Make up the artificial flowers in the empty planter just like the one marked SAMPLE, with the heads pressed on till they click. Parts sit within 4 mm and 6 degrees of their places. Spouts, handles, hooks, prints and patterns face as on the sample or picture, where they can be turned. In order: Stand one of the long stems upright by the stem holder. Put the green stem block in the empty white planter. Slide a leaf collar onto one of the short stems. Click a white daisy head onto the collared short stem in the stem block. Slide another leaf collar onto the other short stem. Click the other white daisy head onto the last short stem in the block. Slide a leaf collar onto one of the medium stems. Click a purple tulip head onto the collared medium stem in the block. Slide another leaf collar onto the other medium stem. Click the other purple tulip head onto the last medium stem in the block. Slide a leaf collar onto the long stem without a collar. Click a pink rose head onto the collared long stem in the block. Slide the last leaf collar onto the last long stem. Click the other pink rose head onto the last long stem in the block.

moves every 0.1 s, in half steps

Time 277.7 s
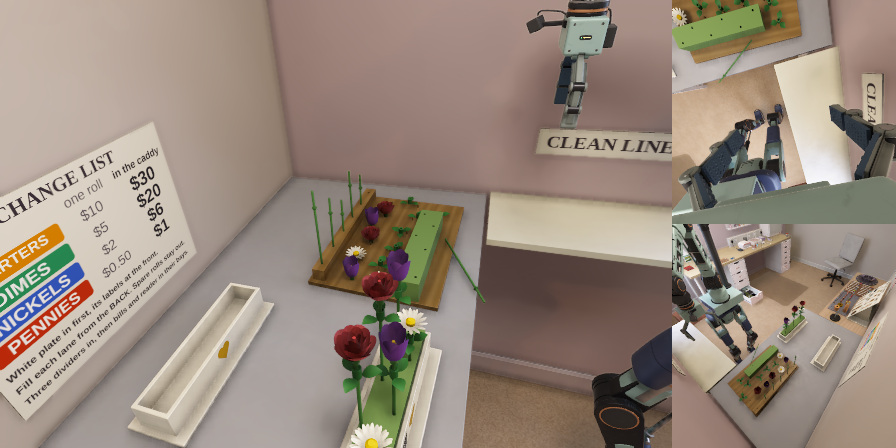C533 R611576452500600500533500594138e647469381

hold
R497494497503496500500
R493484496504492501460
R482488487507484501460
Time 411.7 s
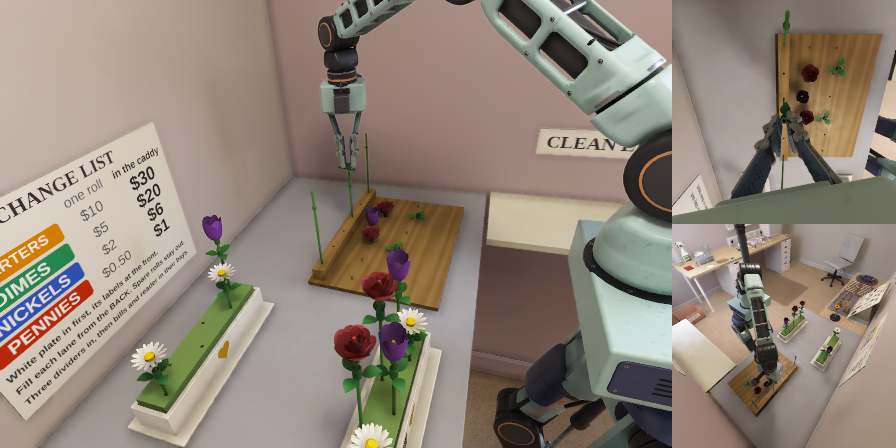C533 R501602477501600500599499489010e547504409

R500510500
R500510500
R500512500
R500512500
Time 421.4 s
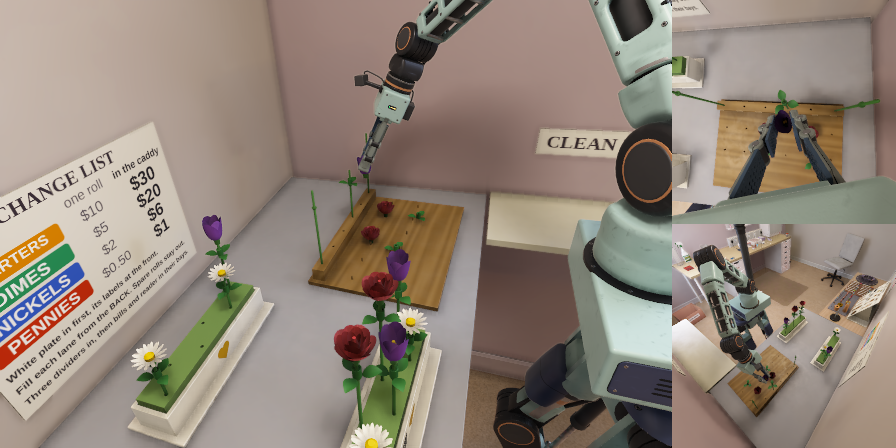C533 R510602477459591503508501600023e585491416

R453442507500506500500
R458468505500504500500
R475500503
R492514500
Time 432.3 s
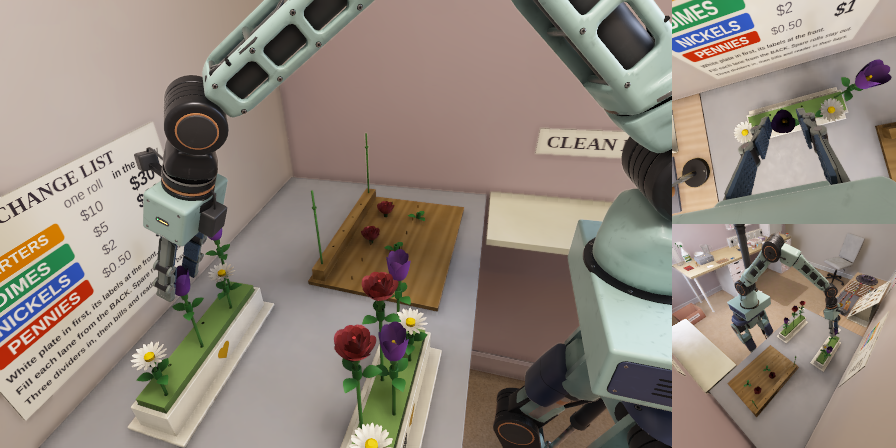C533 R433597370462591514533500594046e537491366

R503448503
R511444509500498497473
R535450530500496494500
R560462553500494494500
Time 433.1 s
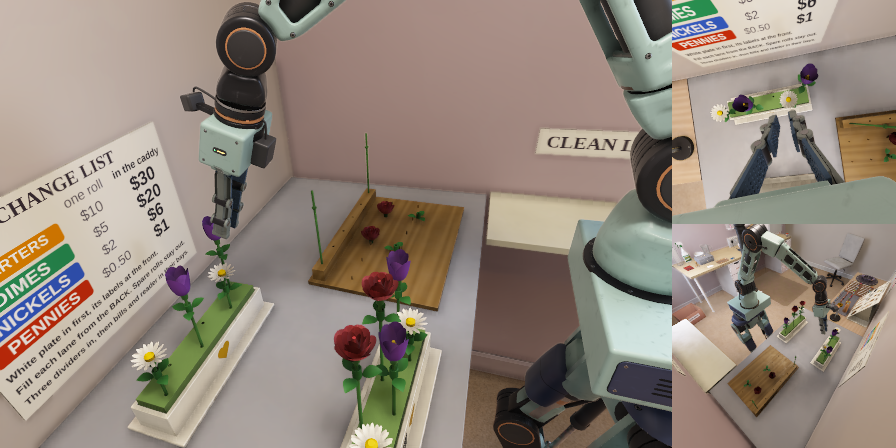C533 R454584387468594511525497597019e555480375

R577524570500490489500
R577528570500490489500
R576532569499490487500
R576534569499490487500
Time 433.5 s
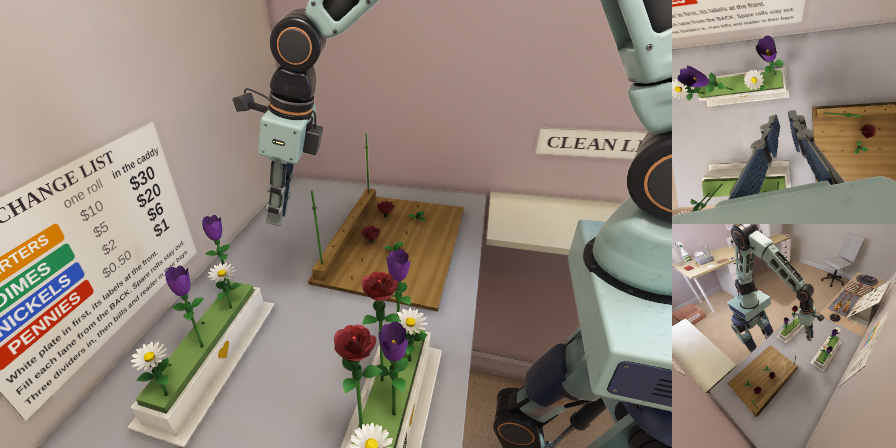C533 R471590402474596509517496598019e563477381

R576536569502488487500
R574538567502488487500
R574540567499488487500
R574542567499488487500
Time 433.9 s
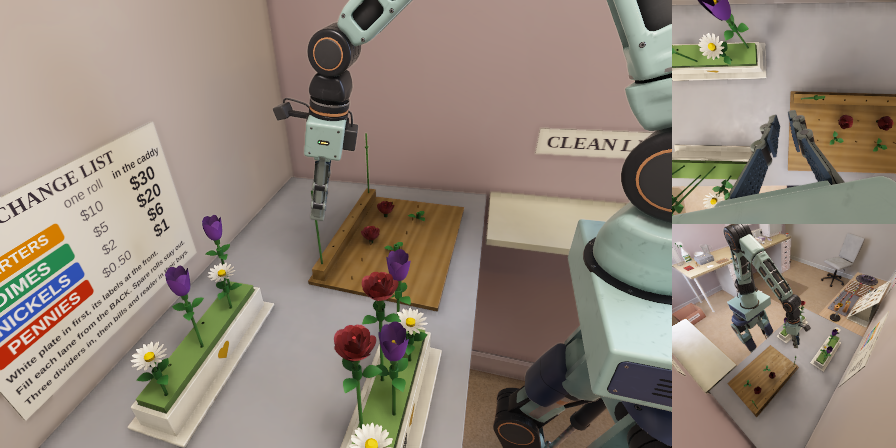C533 R488598417482598506507495600019e567478387

R574546567499488487500
R573548566500490489500
R572550564499490490500
R572554564499490490500
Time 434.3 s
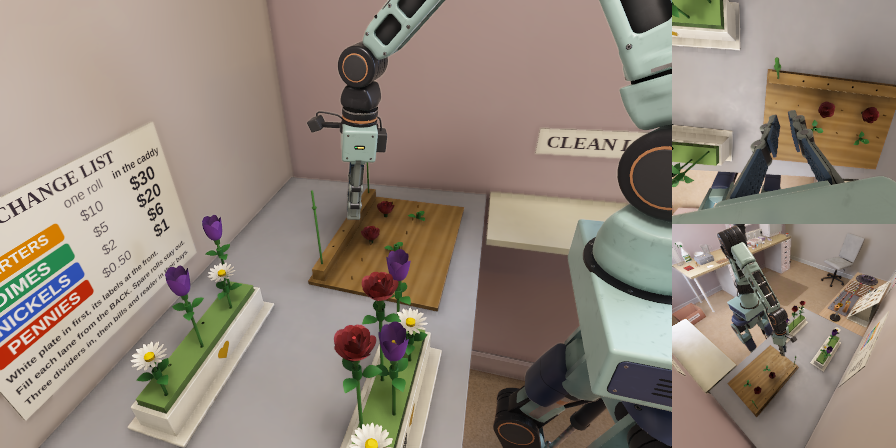C533 R504609431490599503498497600019e570481396

R569556561499490490500
R566560559499490490500
R563564556499490490500
R556568551499492493500e504540555
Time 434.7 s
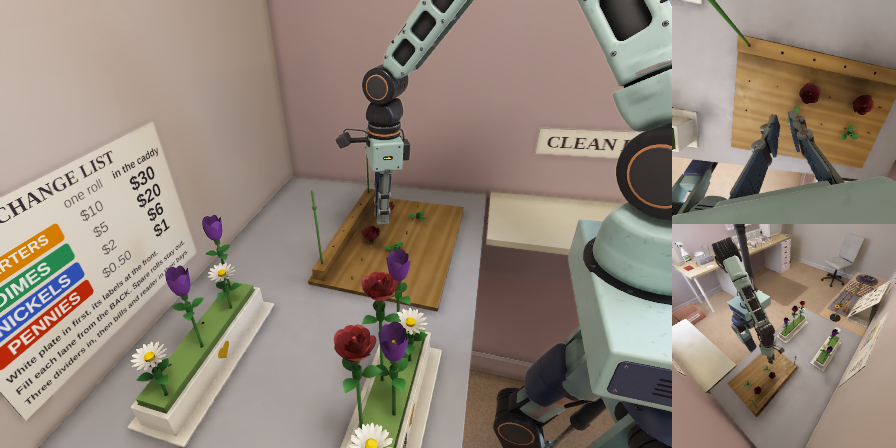C533 R519622443497600501490499600019e571488408

R541566539500494494500e500540548
R528558526501496496500
R514544511500498497500
R504530504
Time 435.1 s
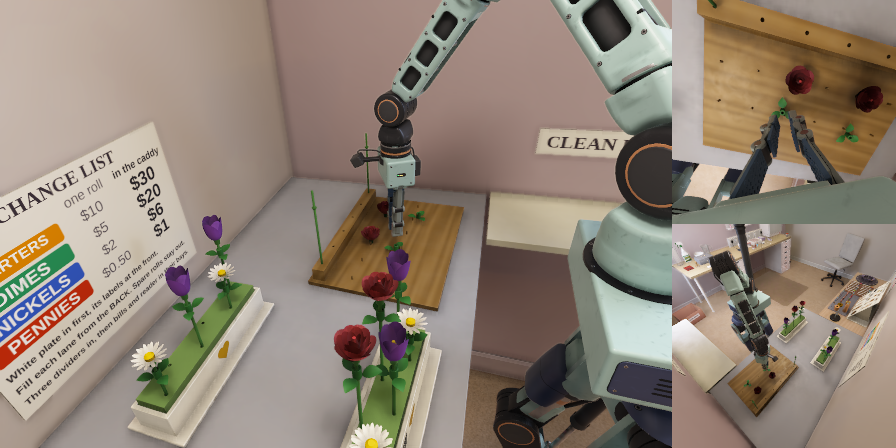C533 R526634449500600500487500599019e570496416

R501514501501500499500
R500504500
hold
hold
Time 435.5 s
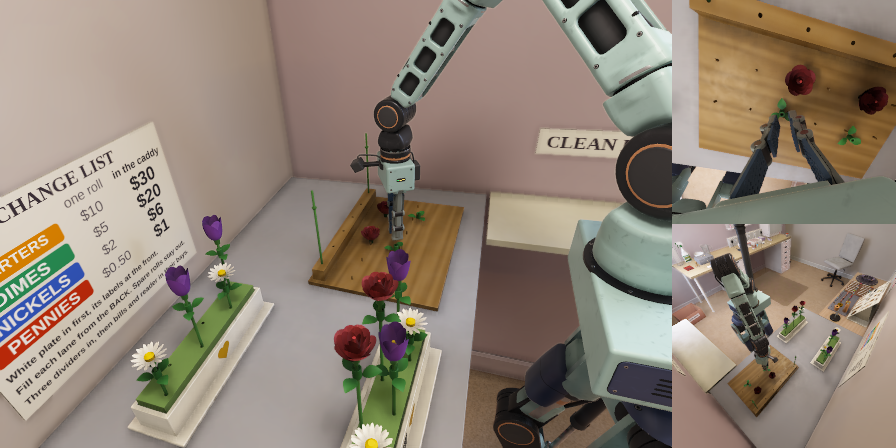C533 R526636449500600500487500599019e569497417

hold
R500510497
R500522494
R499530496
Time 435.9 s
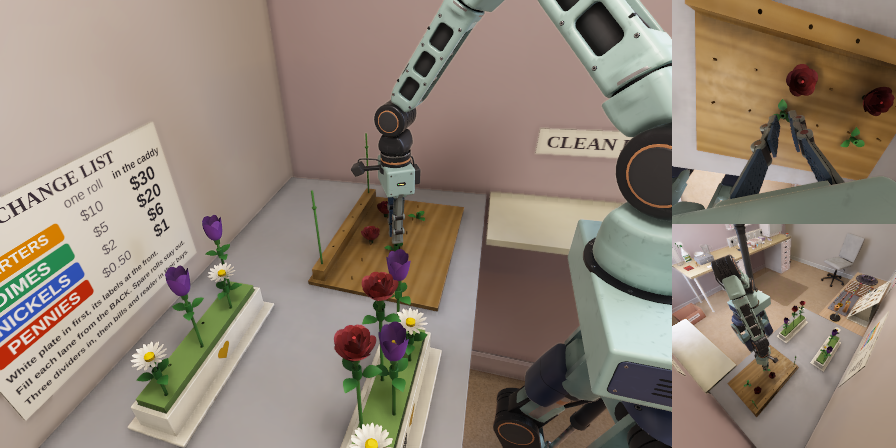C533 R526639449500600500487500599019e568498417

R499530496
R499526499
R500518500
R501510501
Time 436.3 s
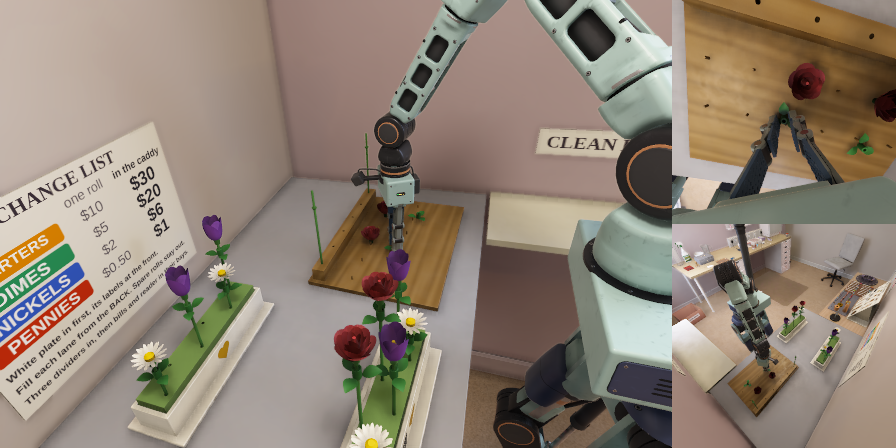C533 R526644448500600500487500599019e566501419

hold
hold
R500498500500500500481
hold
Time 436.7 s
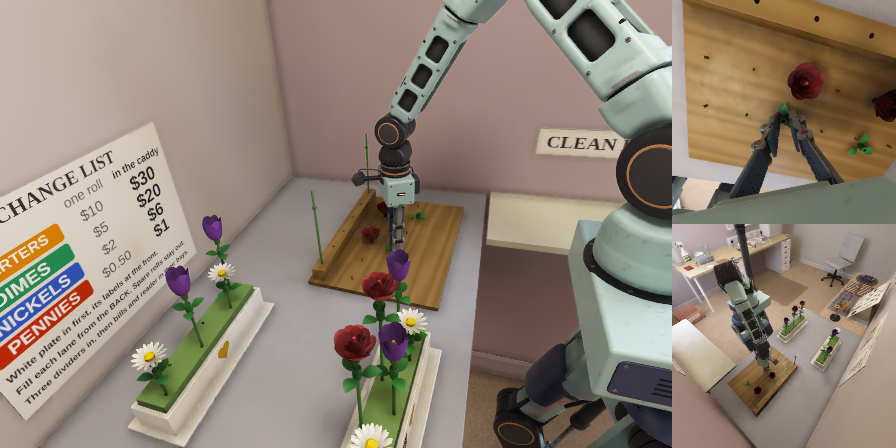C533 R526644448500600500487500599017e566502419

hold
hold
hold
hold
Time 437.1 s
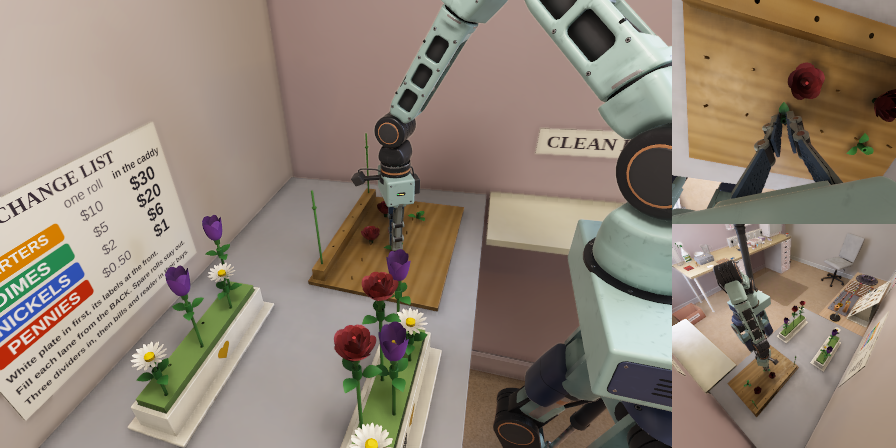C533 R526644448500600500487500599010e566502419

hold
hold
R500484500
R497464500500502500500
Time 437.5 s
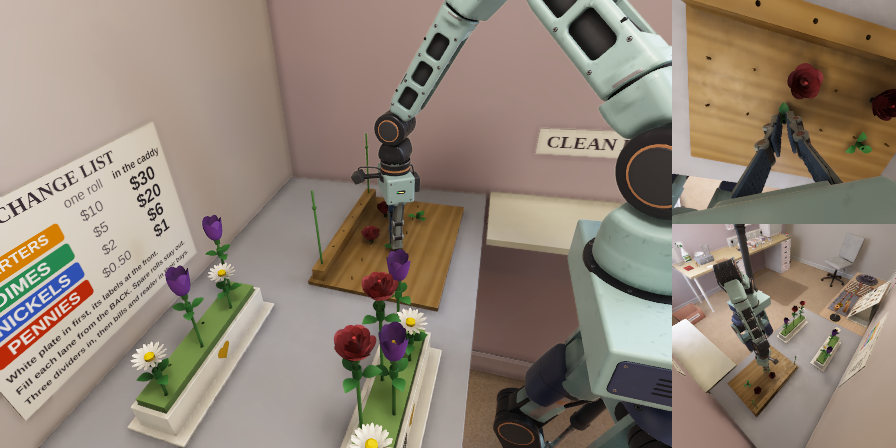C533 R526642448500600500487500599010e566501419

R492438497500510500500
R485420493500520500500
R472408488500528500500
R459408484497534500500
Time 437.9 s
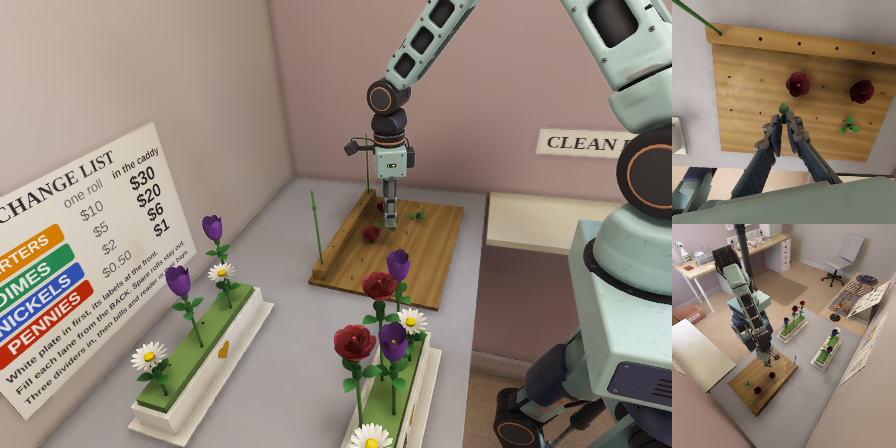C533 R521624447500600501504499600010e569491411

R452414483497536500500
R451420481499536499500
R451426481500536500500
R448428481500536500500
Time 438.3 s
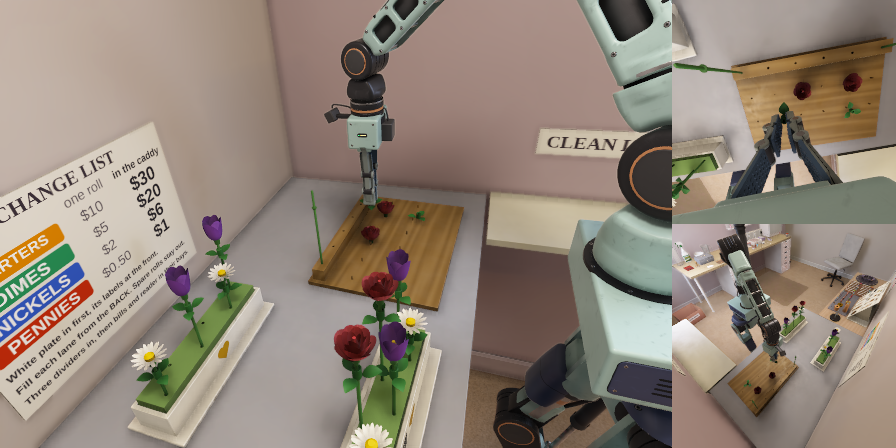C533 R510607443500600500531500595010e567485401

R448432481500536500500
R444434480500536500500
R439436478499536501500
R434434475500536500500
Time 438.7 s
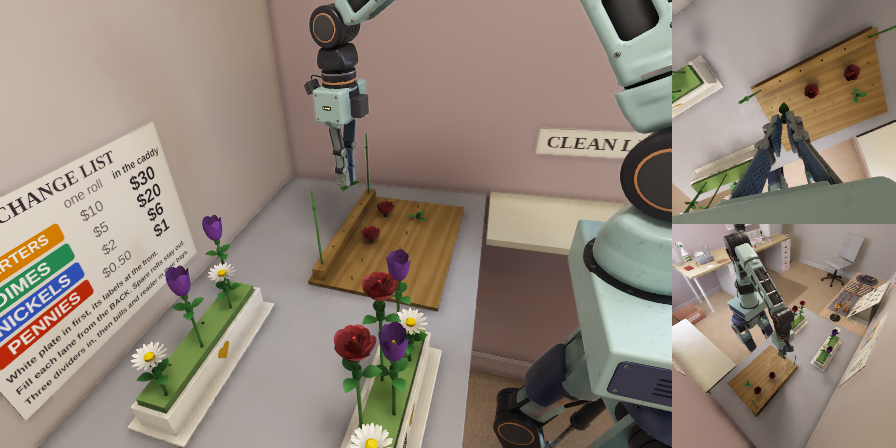C533 R498592439500600500556500583010e563483395

R430438474500534500500
R425448472500530500500
R435476477500524500500
R448502481500518500500
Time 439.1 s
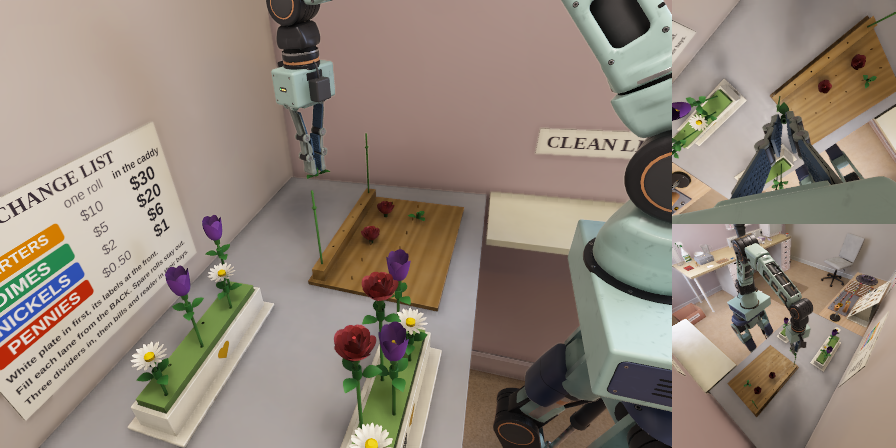C533 R483584434501600500572499569010e556486392

R470518490499510501500
R490522498
R501514501
hold
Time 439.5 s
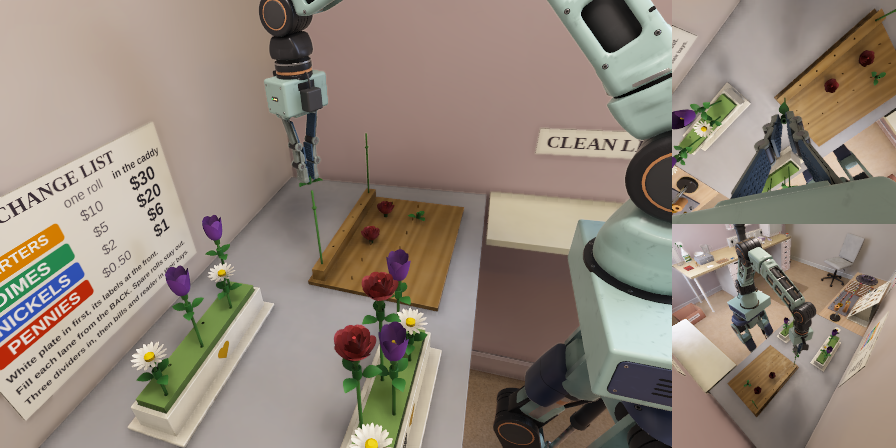C533 R480587433500600499574500568010e553488393

R500500500
hold
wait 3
R500502500
R503506500
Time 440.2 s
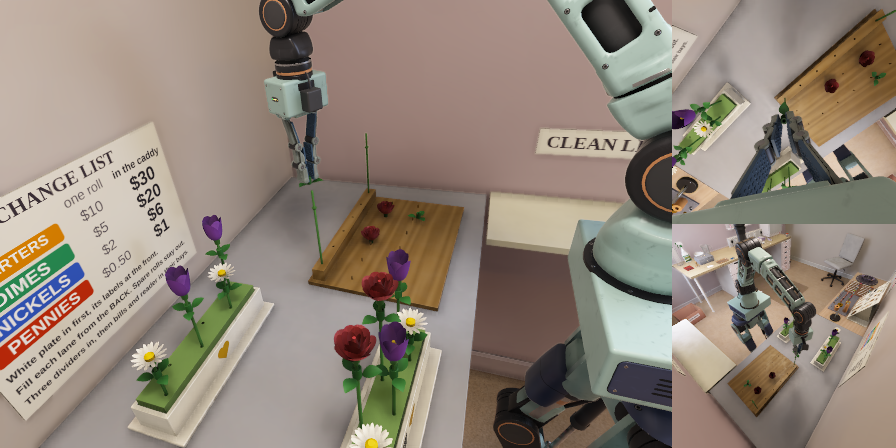C533 R480587433500600499574500568010e553488393

R504508501
R504508501
R503508500
R503508500
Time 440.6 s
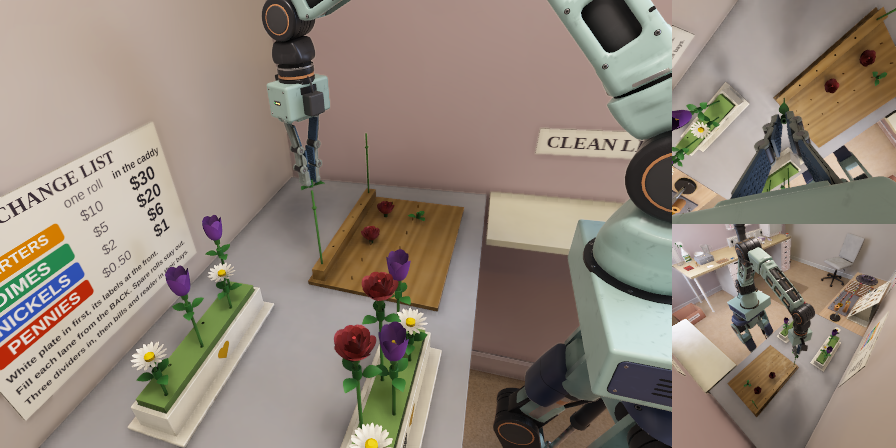C533 R481589433500600500574500568010e553488393

R501508501
R500508500
R500510500
R500510500
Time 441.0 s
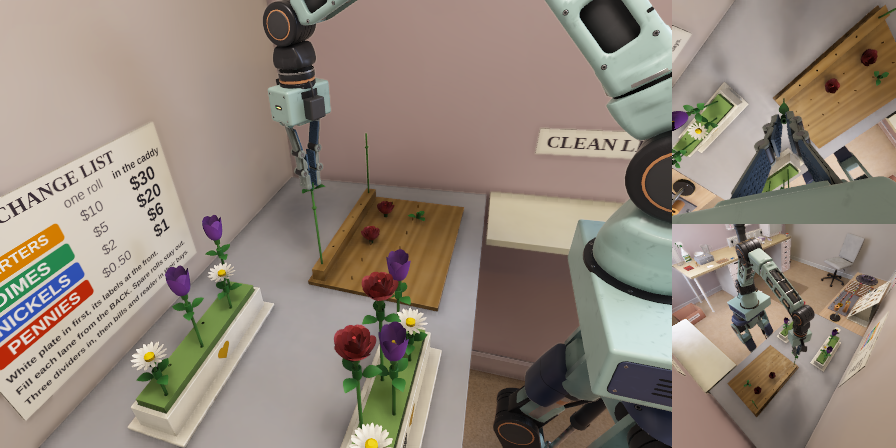C533 R481591433500600499574500568010e552489394

R500510500
R500510500
R501512499
R501512499
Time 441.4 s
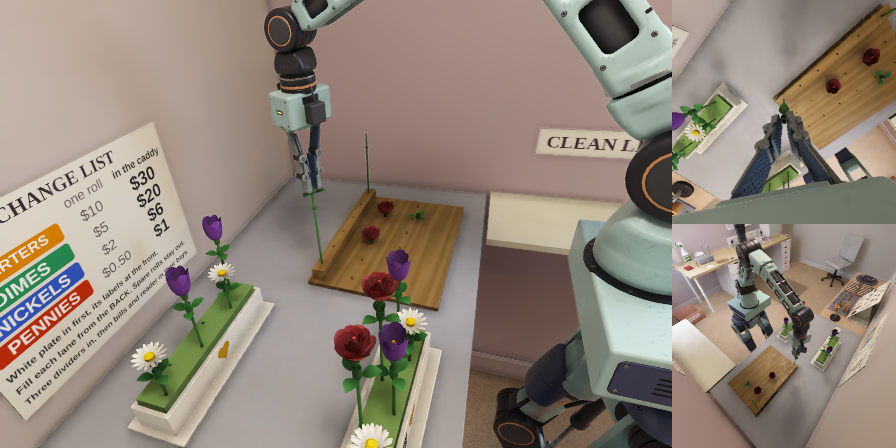C533 R481593433500600499574500568010e552489394

R500512497
R500512497e501504507
R501512499
R501512499
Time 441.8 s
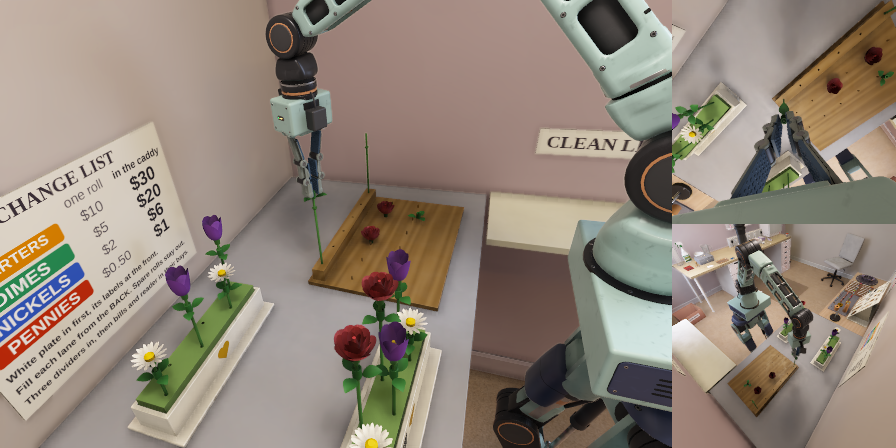C533 R482596433500600500574500568010e552490395

R500512497
R500512497
R501512499
R501512499
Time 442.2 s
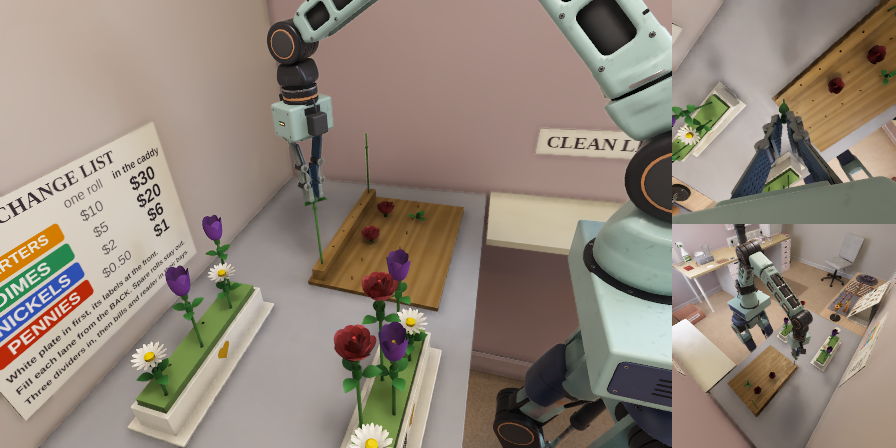C533 R482598432500600500574500568010e552490395

R500514497
R500514497
R501512499
R500510500
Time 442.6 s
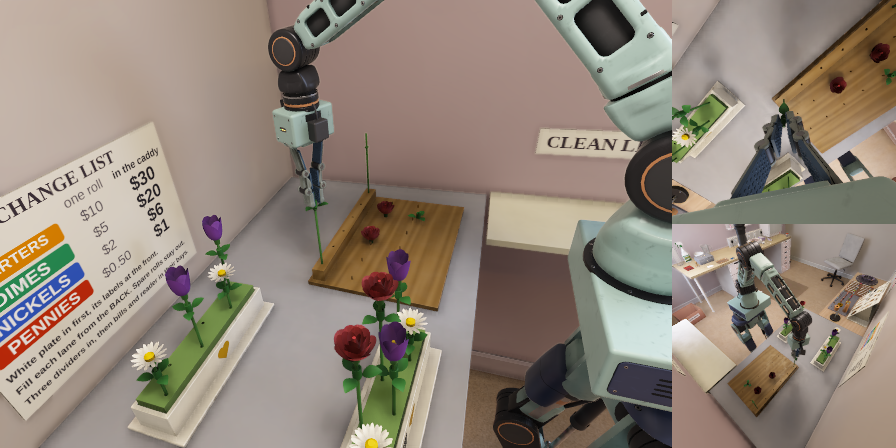C533 R482600432500600499574500568010e551491395

R500512500
R500512497
R500514497
hold
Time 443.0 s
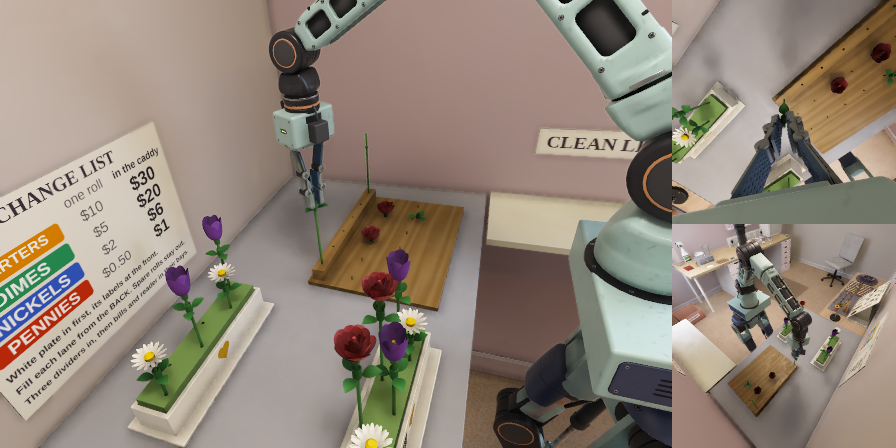C533 R482601431500600500574500568010e551491395

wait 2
R500508500
R500502500500500500510
R500500500500500500509
hold
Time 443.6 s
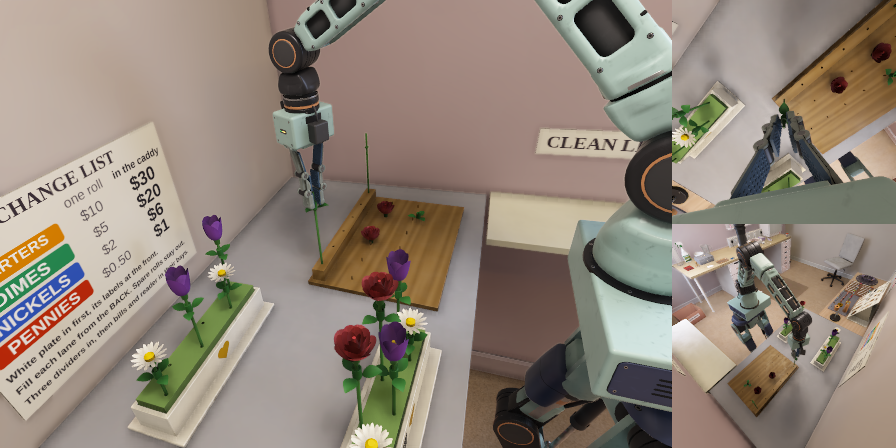C533 R482601431500600500574500568017e551491395

hold
hold
hold
R500484500
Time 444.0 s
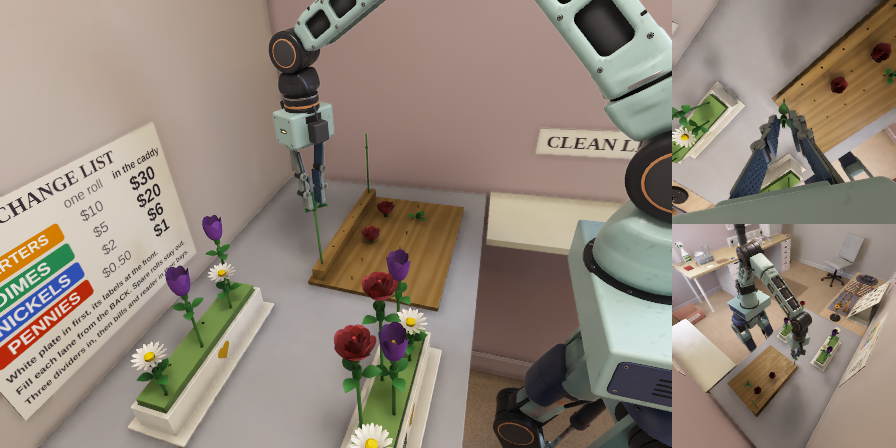C533 R482601431500600500574500568019e551491395

R501468501
R501452501
R504448507500498503536
R524460533501492507500
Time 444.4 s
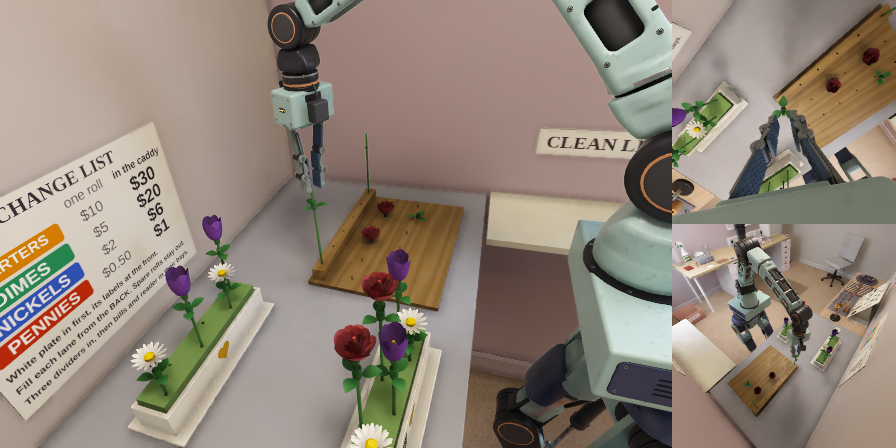C533 R483591433498600500573501569024e554488393

R546484561504486510500
R557510578504484513500
R557528581504482516500
R557538578505480517500
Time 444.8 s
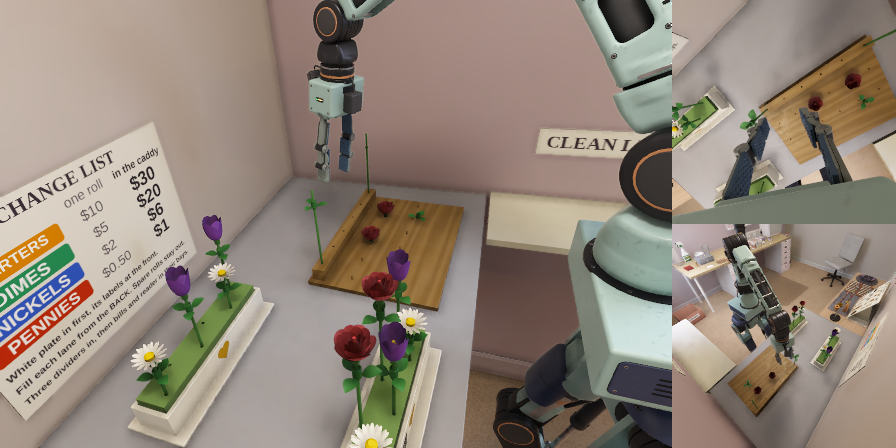C533 R495594449488599502563506578055e564485398

R557542578508478517500
R556546577510478518500
R554550573510476518500e557514553
R554552573511476517500e560522559
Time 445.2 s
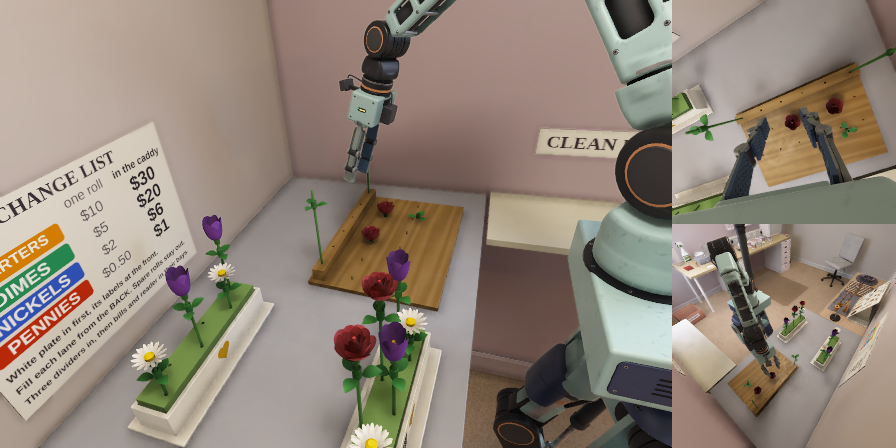C533 R507604465474596506547508588055e575486407

R554556573513478519500e563532561
R552560570513480519500e566540564
R549560567513480516500e569550564
R546564561513482513500
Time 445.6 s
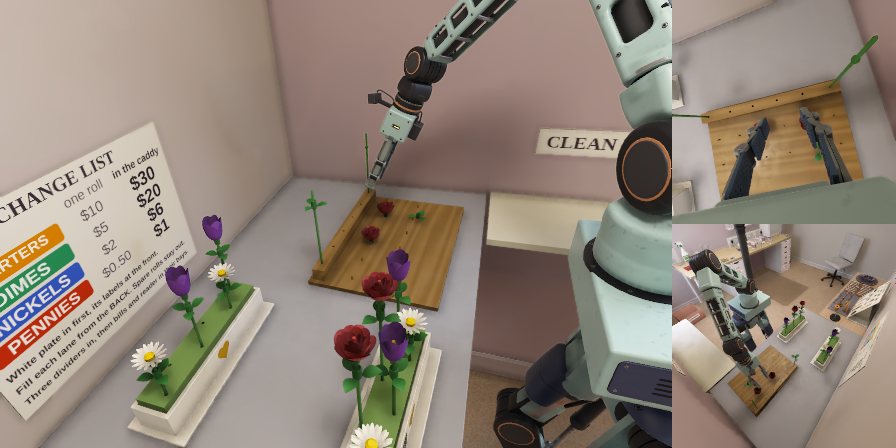C533 R519617480461592509532504595055e589495421

R540566556511486514500
R531560543508488511500
R524554530507492507500
R511540514506496503500
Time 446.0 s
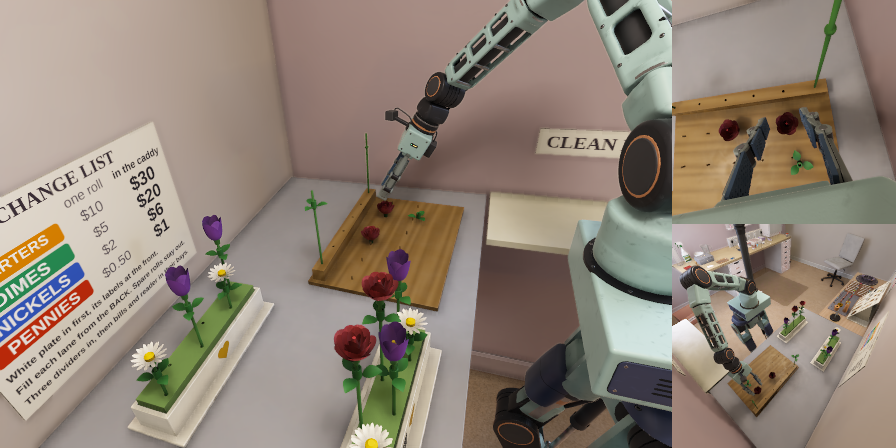C533 R525629488454588511525501597055e601508431

R504526504
R500514500
R500504500500500500500
hold
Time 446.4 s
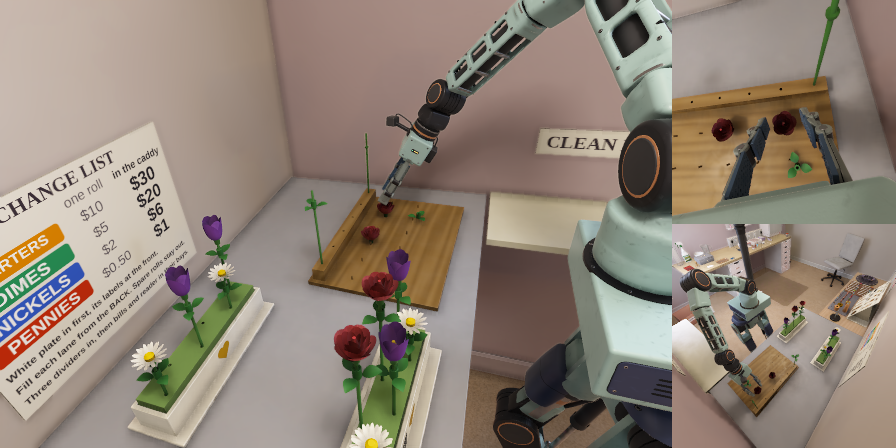C533 R525632488453588511524500597055e602511433

hold
hold
R497514497
R497528494
R499536496
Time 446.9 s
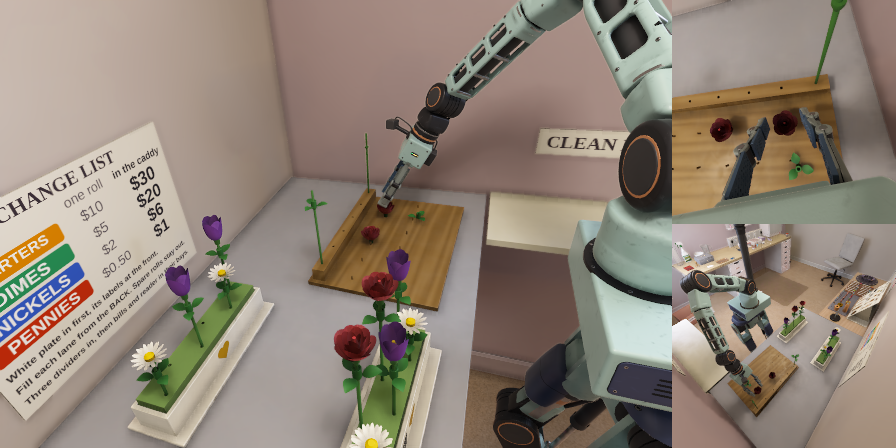C533 R524635487453588511524500597055e601512434

R500538500
R500532500
R500524500
R500512500
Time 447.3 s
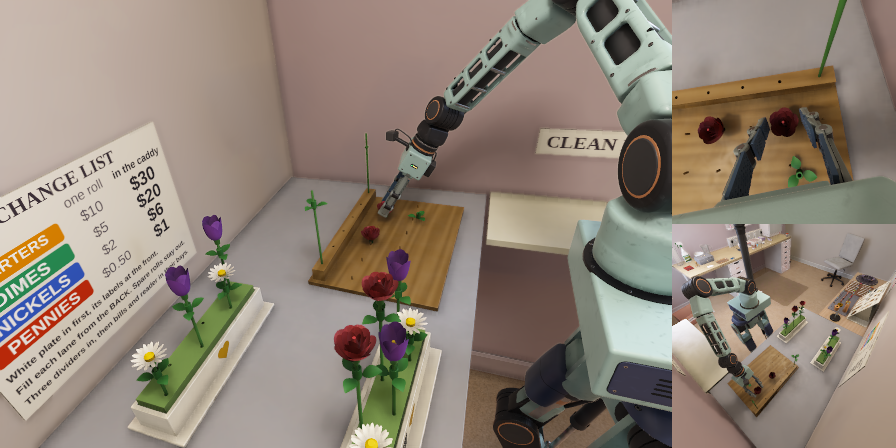C533 R524641487453588511524500597055e601517436

hold
hold
R500498500500500500468
hold
hold
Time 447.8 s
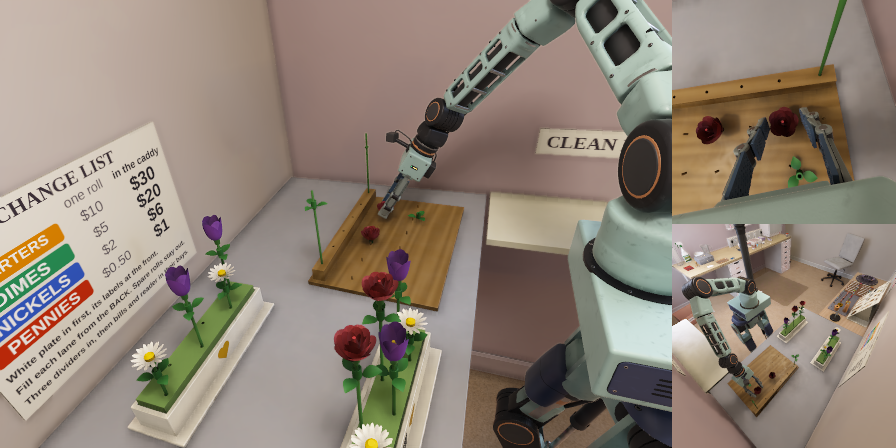C533 R524642487453588511524500597055e601517437

hold
hold
hold
hold
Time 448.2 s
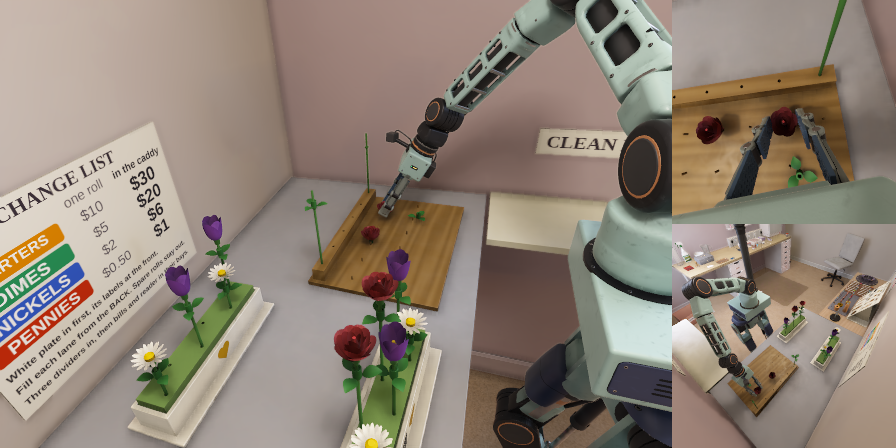C533 R524642487453588511524500597040e601517437

hold
hold
hold
hold
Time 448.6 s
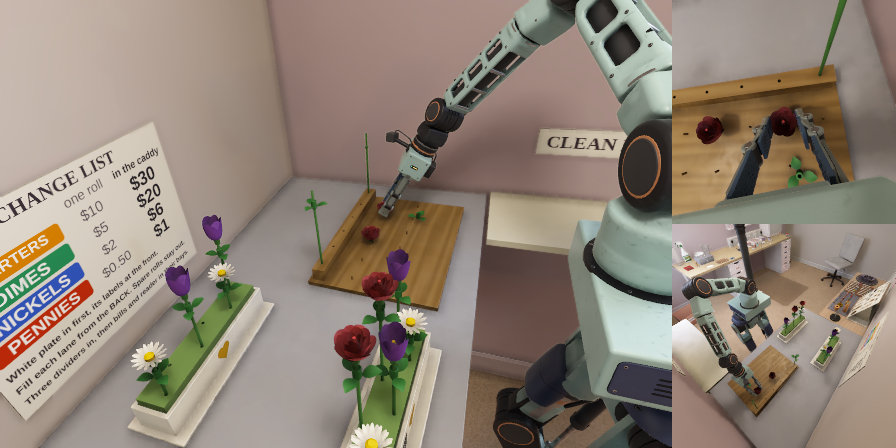C533 R524642487453588511524500597040e601517437

hold
hold
R500484500
R499464499
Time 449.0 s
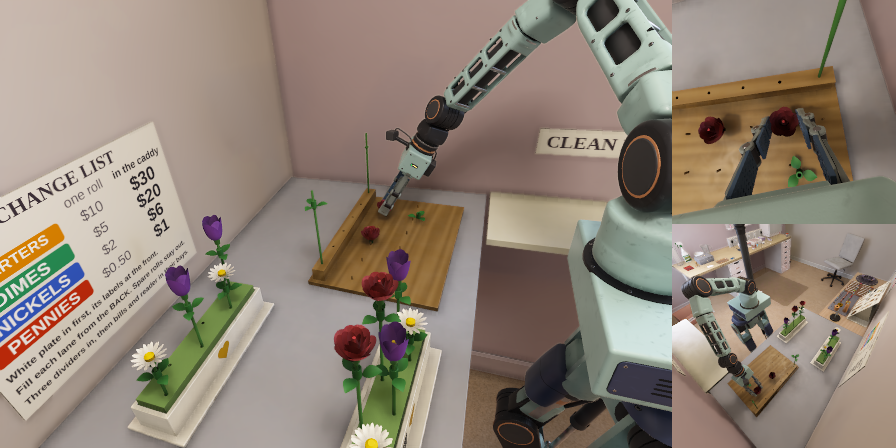C533 R524639487453588511524500597044e601516436

R493440490500498500500
R486424480500496500500
R476414467500496500500
R468414456500494500500
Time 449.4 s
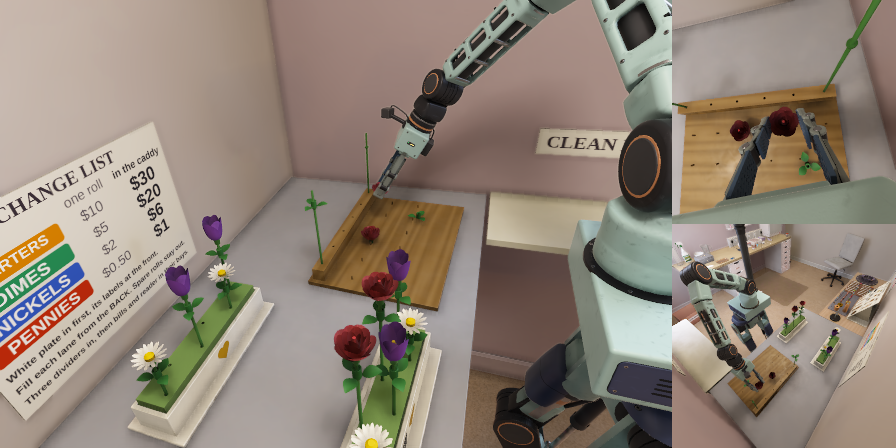C533 R521623482453588511522500598045e600505429

R462420447499492499500
R458422443499492501500
R457426439499494501500
R455428435499492501500
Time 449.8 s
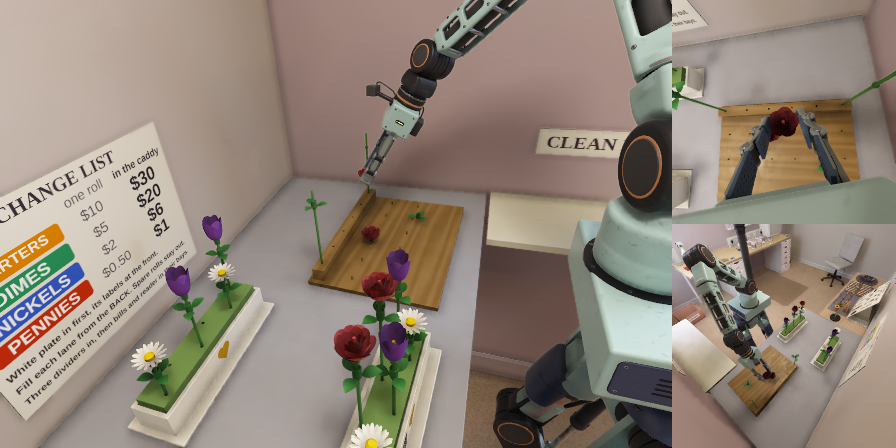C533 R511606469453588508517500599045e597493419

R453432432499492499500
R451436433500492500500
R450440429499492501500
R450442429499492501500
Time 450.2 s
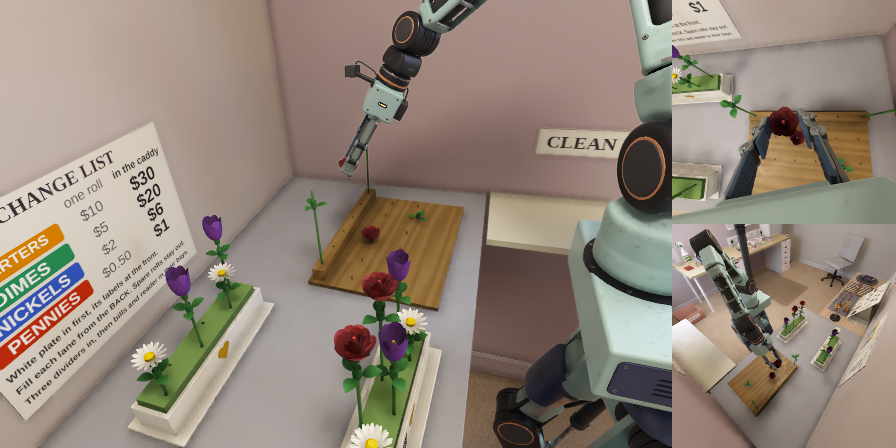C533 R501592454452588506511500599045e593483407

R448446425
R447450423500494500500
R447458426500494500500
R448468427499494501500
